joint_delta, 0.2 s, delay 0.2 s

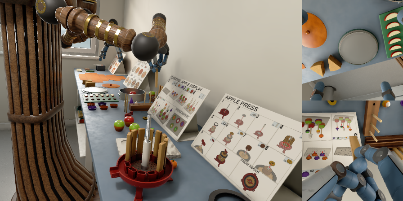R joints 24 74 -76 115 77 -99 20, 578 61 303, 7 19 -98, 40 89 20, 0, tips 0 34 119, 18 0 181, -1 19 181, 18 0 148. L joints -49 -66 103 139 83 -116 138, 217 601 286, 0 0 -100, 71 -71 1, 195, tips 0 110 179, 110 0 179, 0 -110 179, -110 0 179. Torso joints 447. Base. Camera 495 -1229 479, 5 96 -28, 100 -2 9

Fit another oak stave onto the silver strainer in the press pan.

R634518483580554506463500t500500500i490507495m508489494r501500499 L499500500499499500500500 B500500500
